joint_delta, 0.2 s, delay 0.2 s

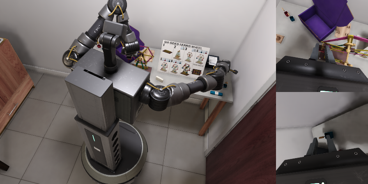R joints 84 39 -112 43 -23 -5 4, 808 -543 48, 74 -17 -66, -68 -21 -71, 30. L joints 129 -12 -125 132 -71 -6 64, 455 120 163, 54 30 -78, 37 -92 -10, 20. Torso joints 561. Base. Camera -501 -404 1174, 54 25 -80, 47 -88 5

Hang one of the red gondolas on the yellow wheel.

R501500500500499501500482 L500500500500500500500498 B500500500
